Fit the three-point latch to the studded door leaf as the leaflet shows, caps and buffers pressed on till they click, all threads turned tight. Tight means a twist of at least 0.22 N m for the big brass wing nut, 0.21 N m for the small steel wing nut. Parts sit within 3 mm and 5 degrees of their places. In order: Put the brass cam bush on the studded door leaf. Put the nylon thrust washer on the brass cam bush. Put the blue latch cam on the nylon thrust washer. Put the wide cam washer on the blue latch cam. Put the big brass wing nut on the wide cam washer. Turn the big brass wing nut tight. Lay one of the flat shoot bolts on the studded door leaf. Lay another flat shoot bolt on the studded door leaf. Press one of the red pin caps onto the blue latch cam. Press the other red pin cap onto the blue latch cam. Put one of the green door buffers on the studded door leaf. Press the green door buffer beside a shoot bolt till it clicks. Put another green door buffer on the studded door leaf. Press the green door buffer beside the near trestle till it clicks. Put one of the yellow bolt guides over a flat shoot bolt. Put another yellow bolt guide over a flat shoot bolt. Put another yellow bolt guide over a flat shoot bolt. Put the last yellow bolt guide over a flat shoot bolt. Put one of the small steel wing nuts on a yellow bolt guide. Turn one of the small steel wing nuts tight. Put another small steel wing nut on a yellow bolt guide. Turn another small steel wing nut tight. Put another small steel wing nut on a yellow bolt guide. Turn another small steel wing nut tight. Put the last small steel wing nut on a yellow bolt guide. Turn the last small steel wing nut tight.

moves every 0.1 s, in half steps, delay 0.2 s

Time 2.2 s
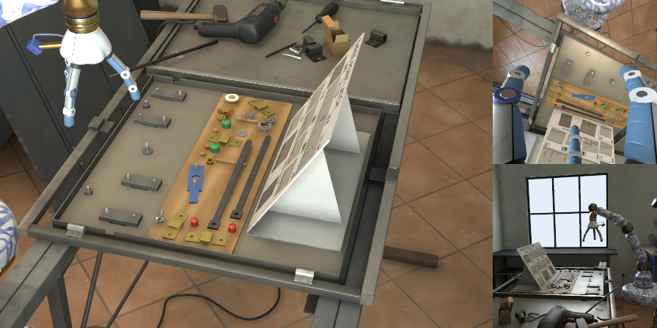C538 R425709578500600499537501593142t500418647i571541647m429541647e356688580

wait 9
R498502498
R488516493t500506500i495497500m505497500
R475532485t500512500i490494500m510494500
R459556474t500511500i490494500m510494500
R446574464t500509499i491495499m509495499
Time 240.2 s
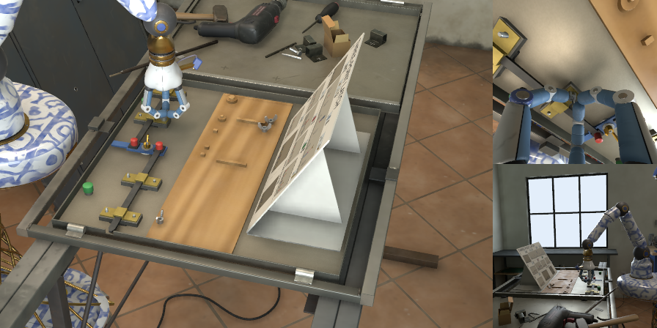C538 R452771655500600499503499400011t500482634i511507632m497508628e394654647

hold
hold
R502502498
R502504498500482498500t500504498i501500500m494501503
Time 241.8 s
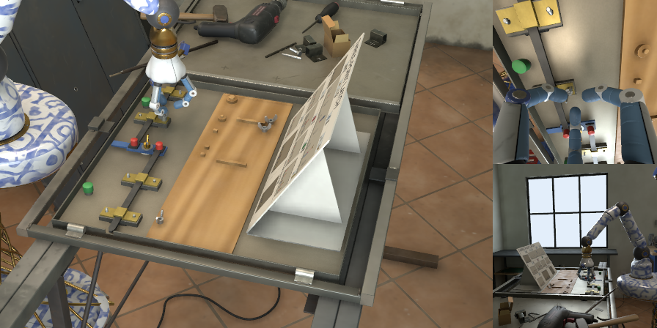C538 R455766656500600500561500421025t500479632i518510632m482511632e394654643

R570502493500414500500
R578500490500406498500
R578500490502402498500
R578500490502400498500
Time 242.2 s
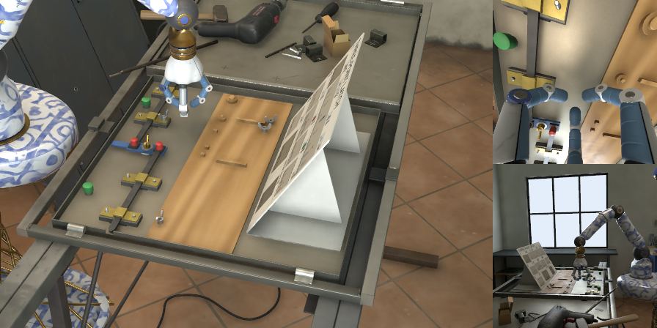C538 R466766655500600500590500456025t500480632i518510632m482511632e401658640

R578500492500400498500
R578500492500402498500
R578500490500402498500
R578500490500402498500
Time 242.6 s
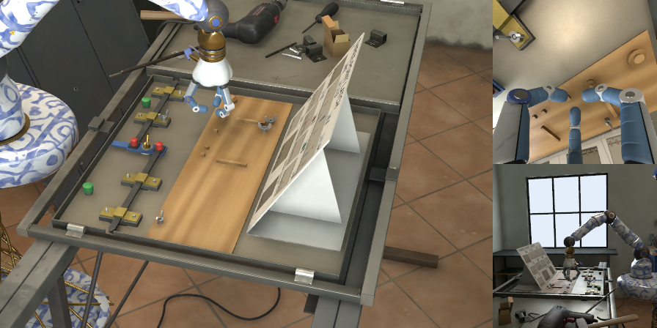C538 R483766653500600500597500526025t500480632i518510632m482511632e413667635

R578500490500402496500
R574502493500406496500
R568508493500414498500
R556514495500430498500
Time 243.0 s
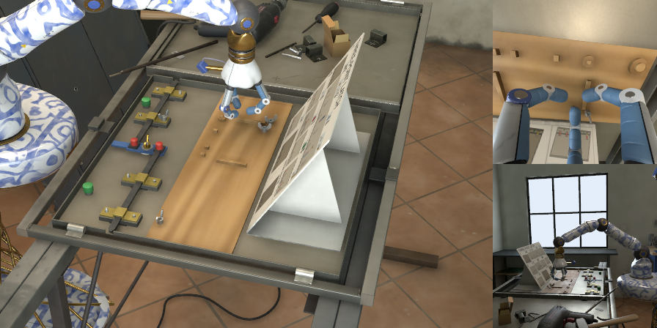C538 R499766651499600500556500583025t500480632i518510632m482511632e424680631

R542518496500448498500
R524514499500466498500
R510506502
hold
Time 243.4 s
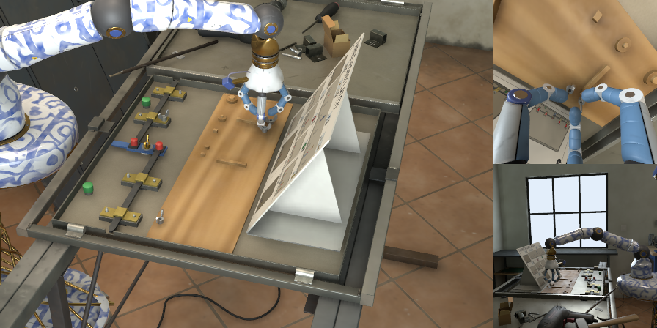C538 R511768649499600501508499600025t500480632i518510632m482511632e432695633

R500500500498500498500
hold
hold
hold
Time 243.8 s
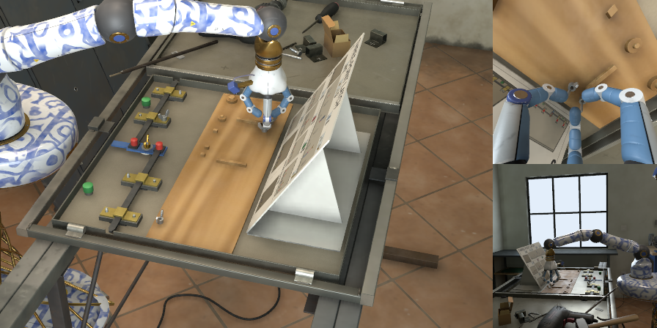C538 R512769650500600500501500600025t500480632i518510632m482511632e433697633

hold
R500498496500502500500
R498500492500504500500
R498506492
R498514496500502500500
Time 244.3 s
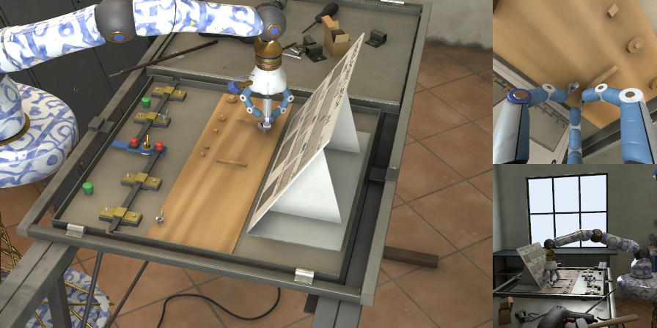C538 R512769649500600500502500600025t500480632i518510632m482511632e433697633

R500520498
R500524498
R498522498
R498516500
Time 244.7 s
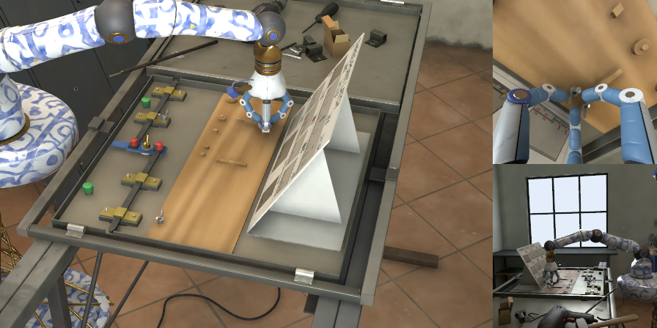C538 R512772648500600500504500600025t500480632i518510632m482511632e433697633

R500508500
hold
hold
hold
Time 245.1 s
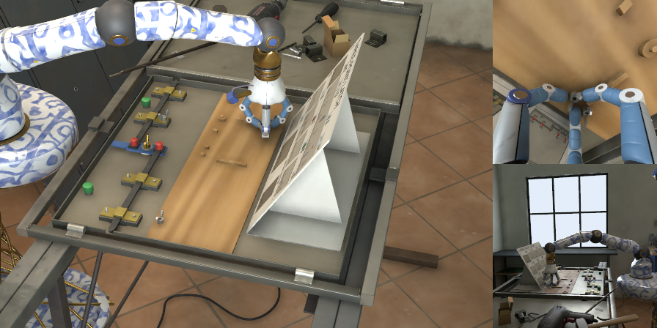C538 R512775648500600500503500600025t500480632i518510632m482511632e434698632

Rt500505500i496498500m504497500
hold
Ri496498500m504497500
Rt500504500i496498500m504497500
Ri496498500m504498500
Rt500504500i496498500m504498500
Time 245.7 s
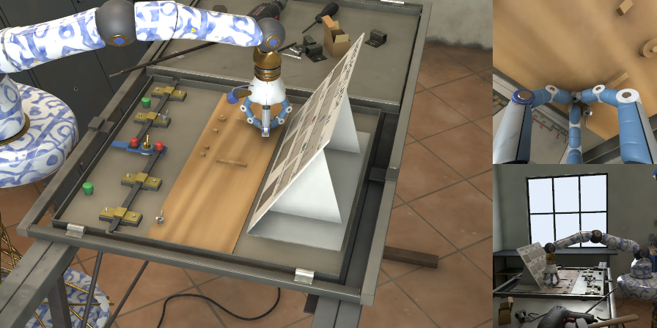C538 R512775648500600500503500600016t500484632i515508632m486508633e434698632

Rt500500499i499500500m501500500
R500500500500502500500t500503498i496497497m504497497
Rt500506496i492494494m507495494
hold
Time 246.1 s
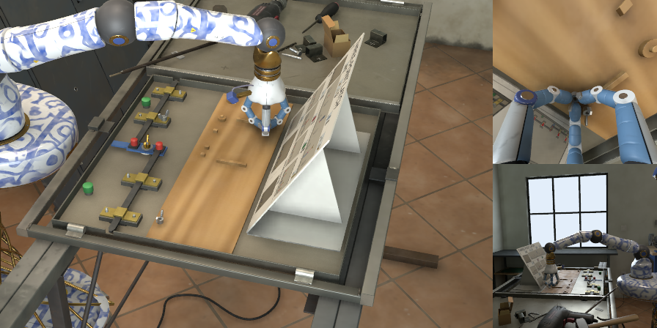C538 R512775648500600500503500600011t500486633i512508633m489507633e434698632

Rt500507496
Rt500508495i493493494m506496496
Ri492492493m506495495
Rt500509494m507495495
hold
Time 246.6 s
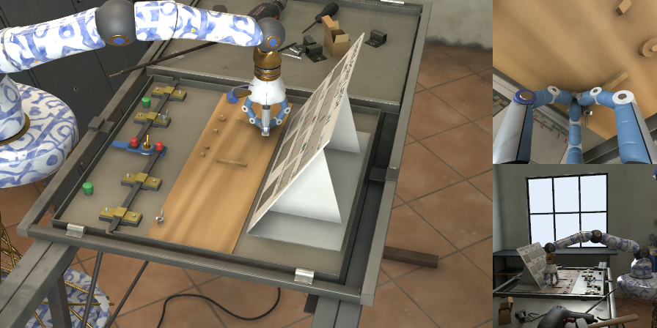C538 R512775648500600500504500600008t500486633i510507632m491505631e434698632

hold
R500494500
R500486500i492491493
R500476500
R500468502
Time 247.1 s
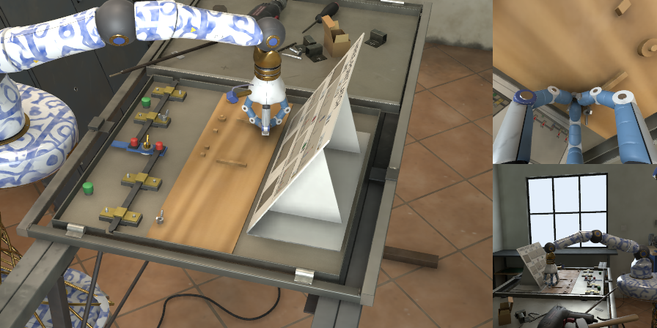C538 R512774648500600500504500600008t500486633i510507632m491505631e433698632

R500462502
R496462502500498500500i493490492m506494495
R484476509500490500500
R471490519500478500500
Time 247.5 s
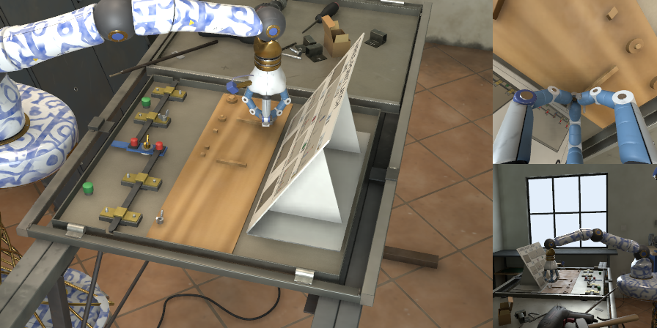C538 R512767648500600500504500600008t500486633i510507632m491505631e432695633

R452498536500464500500e473452483
R434498547500452500500m505495496e467444481
R419498558500440500500
R409498564500434502500
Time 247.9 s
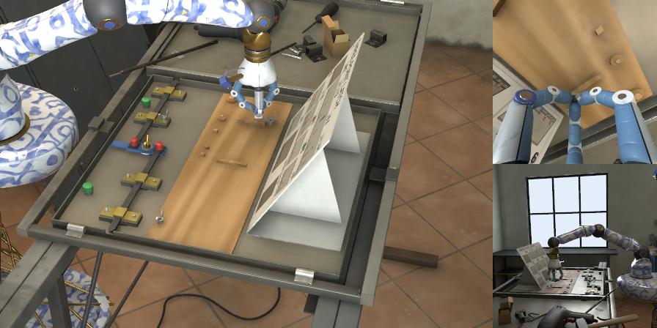C538 R504766654501600499485501599008t500486633i510507632m491505631e429689631

R403500570500430502500
R401500571500428502500
R401500571500428502500t500510493i494489493m504495497
R403500568500430502500
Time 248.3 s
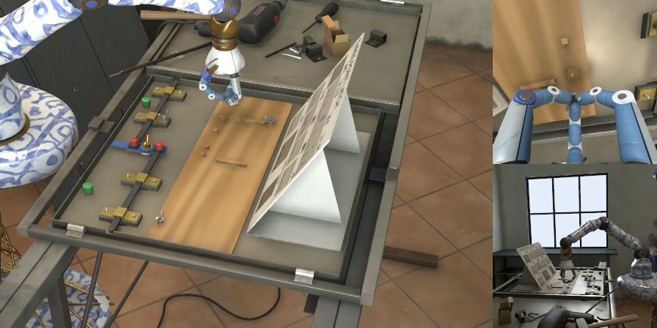C538 R485766667501600499441502581008t500486633i510507632m491505631e420676629

R413504562500436502500
R424508553500444502500
R442514541500458502500
R459514528500470502500
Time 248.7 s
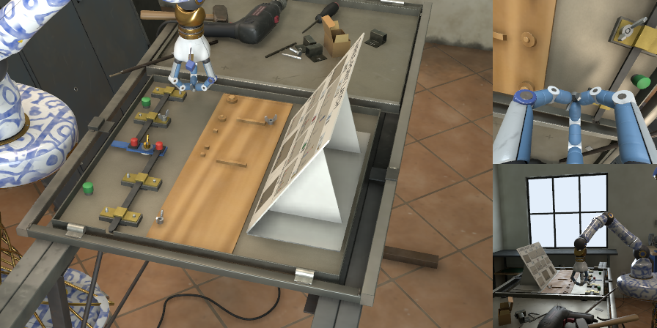C538 R464767681501600498408502540008t500486633i510507632m492505632e413668631

R479510515
hold
R498500500502500502500
hold
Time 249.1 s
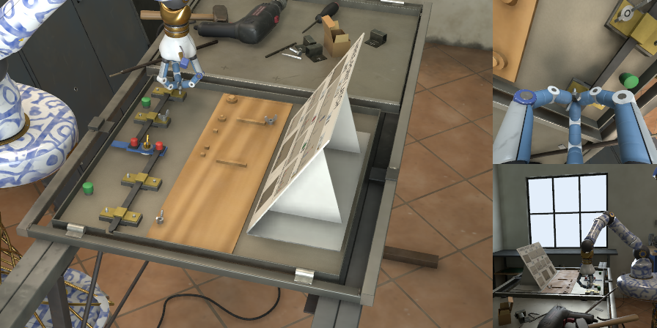C538 R459770685501600498404501527008t500486633i510507632m492505632e413667632

hold
Rt500510492m503495498
hold
hold
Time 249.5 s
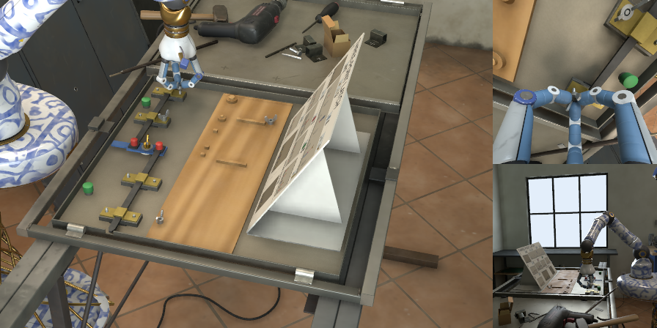C538 R459770685500600499404500527008t500486633i510507632m492505632e413667632

R500500500500500492500
R500502500501500486500
R500502498503500482500e482484499
R500504498503500484500
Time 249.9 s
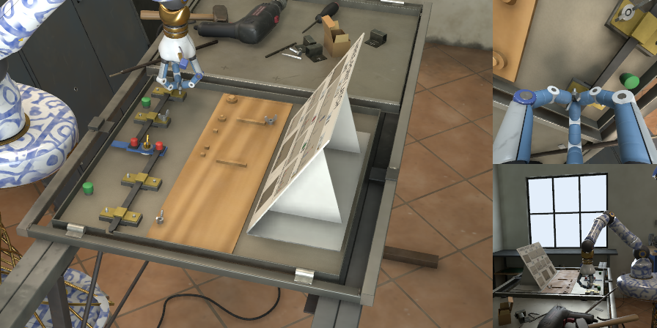C538 R459770685504600499404504527008t500486633i510507632m492505632e412667632

R500502500502500490500
R498502500
hold
hold
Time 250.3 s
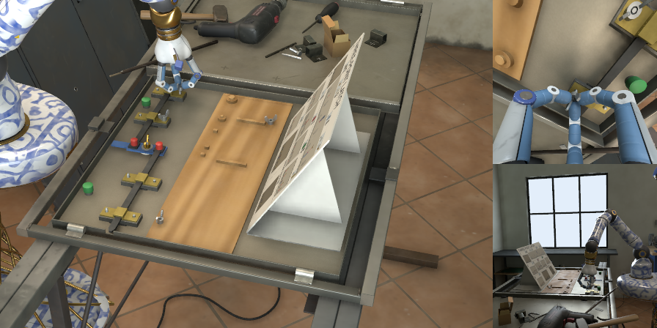C538 R459770685513599501405512527008t500486633i510507632m492505632e409664632

R500500500
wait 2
Rt500511491m502495498
hold
R498500500506500500500
